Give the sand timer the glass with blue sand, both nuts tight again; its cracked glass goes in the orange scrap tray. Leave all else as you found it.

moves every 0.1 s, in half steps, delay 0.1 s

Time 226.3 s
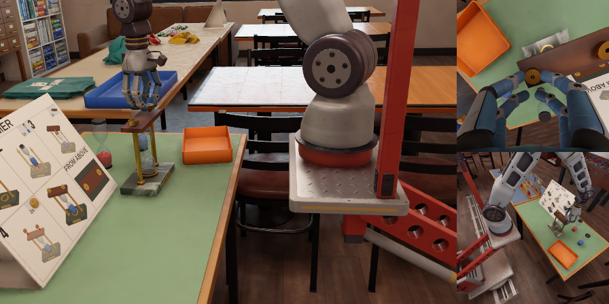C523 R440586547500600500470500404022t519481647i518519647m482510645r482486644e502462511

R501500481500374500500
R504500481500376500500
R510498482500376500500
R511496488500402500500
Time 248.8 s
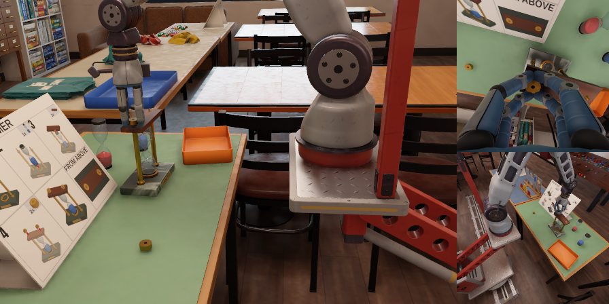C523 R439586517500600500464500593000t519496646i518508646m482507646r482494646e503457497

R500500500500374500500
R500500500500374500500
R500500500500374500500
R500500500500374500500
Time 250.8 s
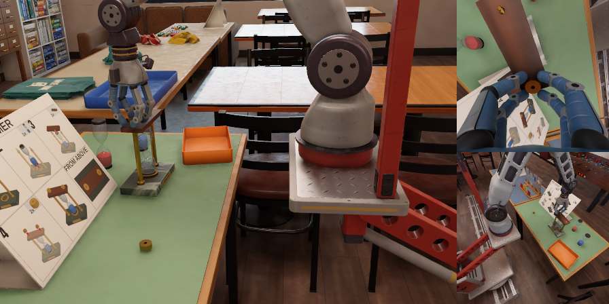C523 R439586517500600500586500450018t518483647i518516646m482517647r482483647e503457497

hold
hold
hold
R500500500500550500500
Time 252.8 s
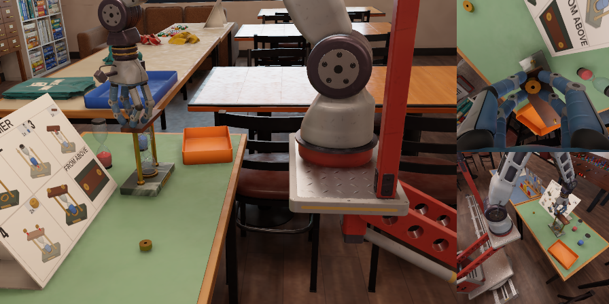C523 R439586517500600500435500576018t518483647i518517646m482517647r482483647e503457497

R500500500500626500500
R500500500500626500500
R500500500500626500500t500502500i500499500m500498500r500502500
R500500500500626500500t500505500i500496500m500495500r500505500
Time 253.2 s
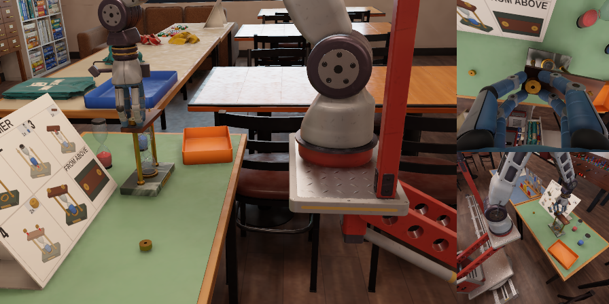C523 R439586517500600500518500598017t518484647i518517646m482517647r482483647e503457497

R500500500500626500500r500505500
R500500500500626500500t500505500i500496500m500495500r500505500
R500500500500626500500t500505500i500496500m500495500r500505500
R500500500501626498500t500505500i500496500m500495500r500505500
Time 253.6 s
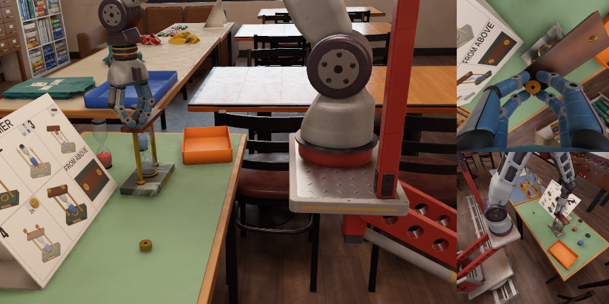C523 R439586517500600500588500547007t518490647i518512646m482511647r482489647e503457497

R500500500501616498500t500505500i500496500m500495500r500505500
R500500500500576500500t500500499i500495500m500499500r500505500
Rt500499500i500495500r500501500
R500500500500506500500t500503499i500499499m500496498r500502499
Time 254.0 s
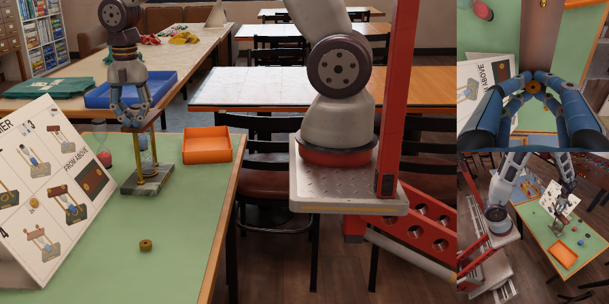C523 R439586517500600500600500493001t518491647i518508647m482509647r482493647e503457497

Rt500508498i500494497m500490496r500507496
Rt500508497i500493496m500490496r500509496
R500500500500492500500
R500500500500450500500
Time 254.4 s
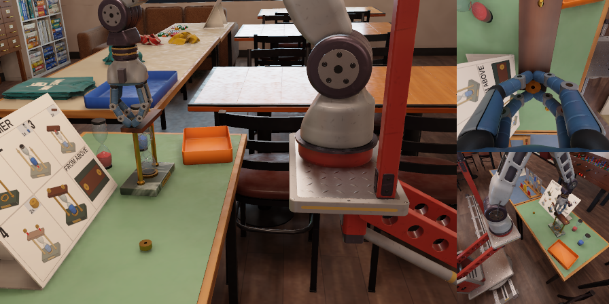C523 R439586517500600500600500494000t519494646i518507646m482507646r482494646e503457497

R500500500500404500500
R500500500500380500500
R500500500500374500500
R500500500500374500500
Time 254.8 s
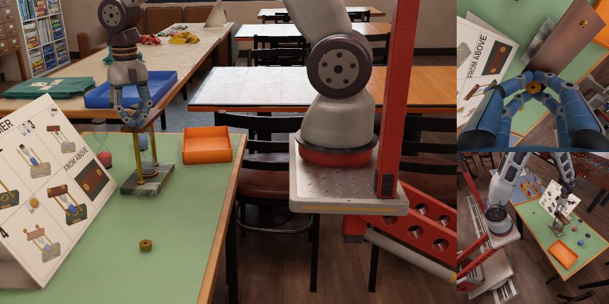C523 R439586517500600500576500565000t519494646i518508646m482506646r482494646e503457497

R500500500500374500500
R500500500500374500500
R500500500500374500500
R500500500499374502500
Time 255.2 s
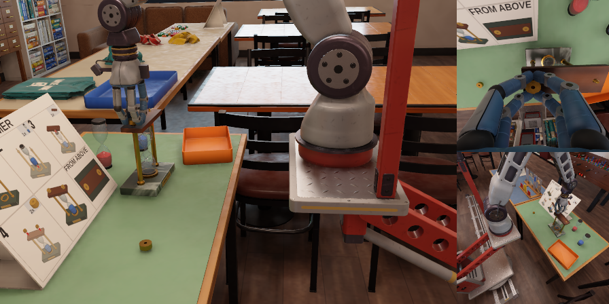C523 R439586517500600500497500600000t519494646i518507646m482506646r482494646e503457497

R500500500499374502500
R500500500500374500500
R500500500500374500500
R500500500500374500500
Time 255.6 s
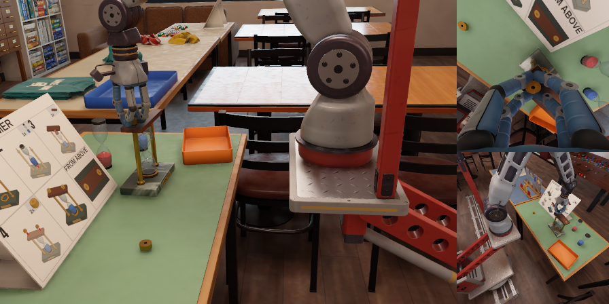C523 R439586517500600500420500560000t519495646i518507646m482506646r482494646e503457497

R500500500500374500500
R500500500500374500500
R500500500500374500500
R500500500500374500500
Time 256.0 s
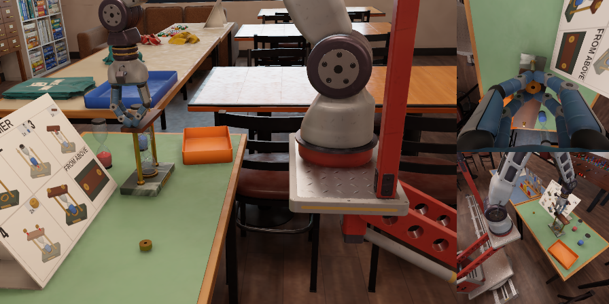C523 R439586517500600500403500475000t519494646i518507646m482506646r482494646e503457497

R500500500500372500500
R500500500500374500500
R500500500500374500500
R500500500500374500500
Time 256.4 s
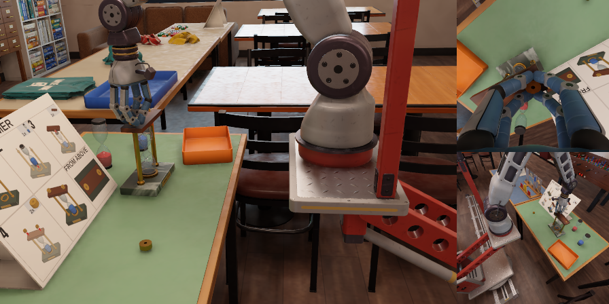C523 R439586517500600500459500409000t519494646i518507646m482506646r482494646e503457497

R500500500500374500500
R500500500500374500500
R500500500500374500500
R500500500500374500500t500501499i500497499m500496498r500504498
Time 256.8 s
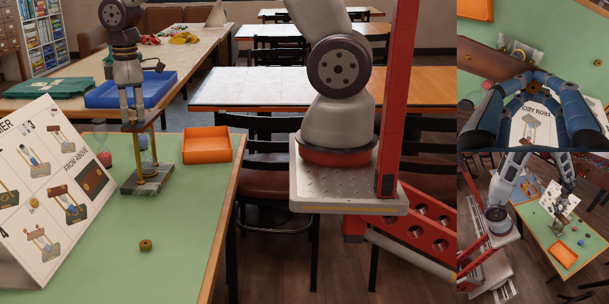C523 R439586517500600500546500411000t519495646i518507646m482506646r482494646e503457497

R501500498500382500500t500494500i500504500m500505500r500496499
R501502498502422501500t500489500i500509500m500510500r500490500
R500500500t500489501i500510501m500511501r500490501
R500500500500494500500m500509501r500491501
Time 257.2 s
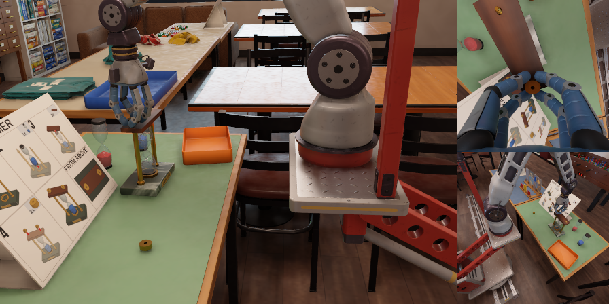C523 R439586517500600500586500450013t519485646i518514646m482514646r482486646e503457497

Rt500498500i500503500m500504500r500496500
Rm500501500r500499500
R500500500500510500500t500499500i500501500m500501500r500499500
R500500500500550500500t500495500i500505500m500505500r500496500
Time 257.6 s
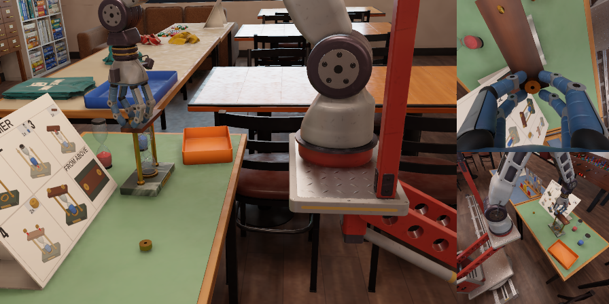C523 R439586517500600500585500448019t519483646i518517646m482518647r482482647e503457497

R499500502500594500500t500492500i500508500m500507500r500493500
R496500499500620500500
R491500499500624500500m500504500
R489500502500624500500
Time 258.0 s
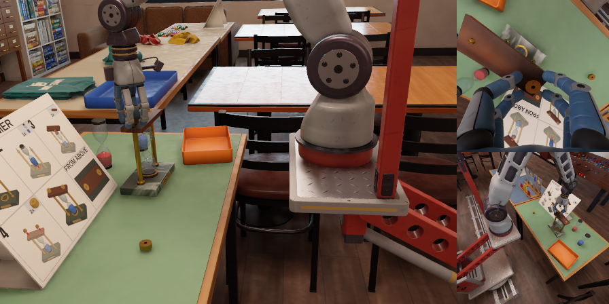C523 R438586517500600500527500404034t519475646i518525646m482524647r482476647e503457497

R490500508500626500500
R493500510500626500500
R495498514500624500500
R500498517500624500500
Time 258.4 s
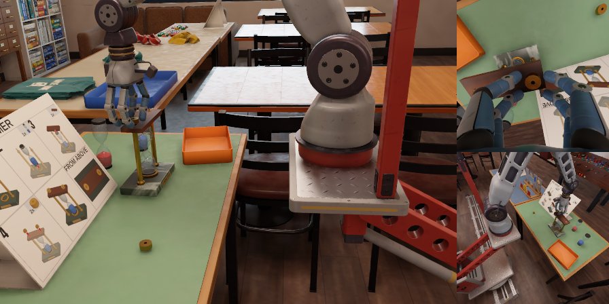C523 R437586519500600500442500419034t519475646i518525646m482525647r482475647e502458498

R505500518500626500500
R514500512500626500500
R517500507500624500500
R519498501500624500500
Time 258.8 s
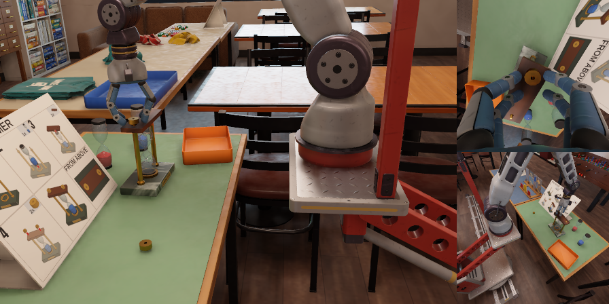C523 R439586522500600500400500494034t519475646i518525646m482525647r482475647e503458499

R518500495500626500500
R518500491500626500500
R515500489500624500500
R512500486500624500500
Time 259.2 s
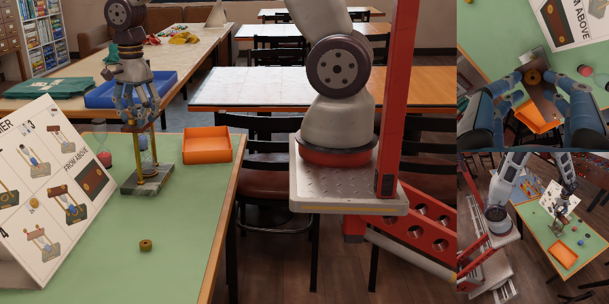C523 R443586520500600500433500574034t519475646i518525646m482525647r482475647e505456498

R507500483500624500500
R504500481500626500500
R501500481500626500500
R498500482500624500500
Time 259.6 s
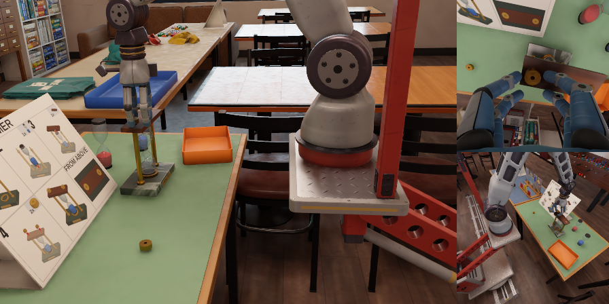C523 R444586516500600500515500599034t519475646i518525646m482525647r482475647e506455496

R492500483500624500500t500501500i500499500m500498500r500502500
R489500485500626500500t500504500i500496500m500495500r500505500
R486500488500618500500r500505500
R490500493500576500500t500504500i500496500m500495500r500505500
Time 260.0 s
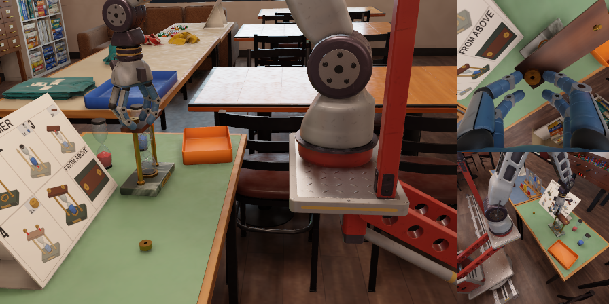C523 R442586513500600500586500552029t519478646i518523646m482521647r482479647e505456495

Rt500504500i500496500m500495500r500505500
R500500500t500504500i500496500m500496500
R500500500500500500500t500499500i500496500
Rt500502499i500497499m500497499r500504499
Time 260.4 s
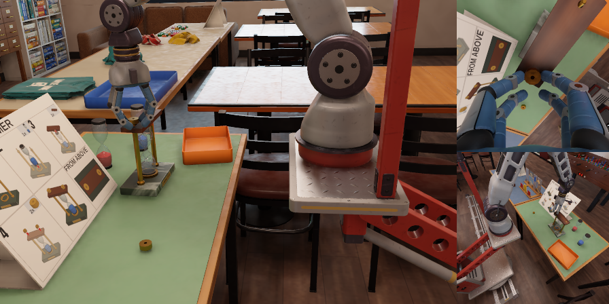C523 R441586513500600500592500540024t519480647i518520647m482517647r482484647e505456495

Rt500505498i500494498m500494498r500506497
R502500501500492500500
R507500505500450500500i500494498r500504498
R513500509500406500500r500502500
R514500512500380500500
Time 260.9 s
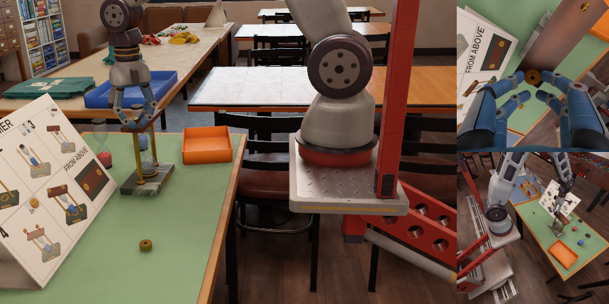C523 R442586514500600500580500560023t519481646i518519646m482511645r482489644e505456495

R511500515500376500500
R506500519500374500500
R504498519500374500500
R499498519500374500500
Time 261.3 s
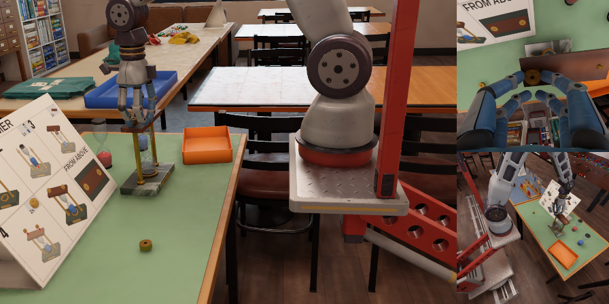C523 R444586517500600500505500600023t519481646i518519646m482511645r482490644e506455497

R495500518500376500500
R489500516500376500500
R485500514500374500500
R483500510500374500500
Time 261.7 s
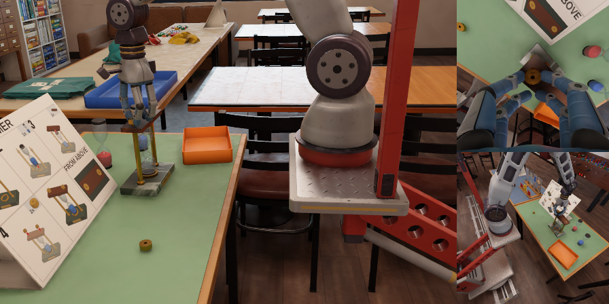C523 R442586520500600500426500567023t519481646i518520646m482511645r482490644e505457499

R483498508500374500500
R482498502500376500500
R480500498500376500500
R481500492500374500500
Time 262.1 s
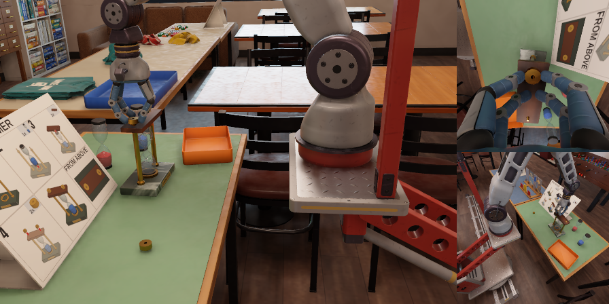C523 R439586522500600500401500484023t519481646i518520646m482511645r482490644e502458499

R484498489500374500500
R487498487500374500500
R490500483500376500500
R494500481500376500500
